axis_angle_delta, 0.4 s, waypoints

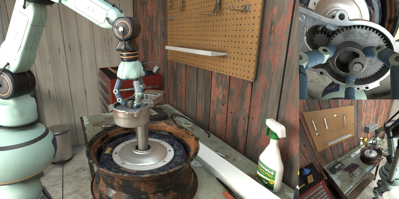R 362 -329 366, 3 1 -100, -89 -46 -4, 48, tips 0 -32 147, 26 19 146, -27 18 145. Base. Camera 53 -1032 610, 45 84 -30, 88 -48 -3

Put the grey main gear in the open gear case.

position: 0.0 0.0 -0.2; rotation: -0.01 0.00 -1.00 2.1; gripper: 3.3; thumb: -0.1 2.8 -1.3; index: -3.5 -2.2 -2.3; middle: 4.1 -2.1 -2.8
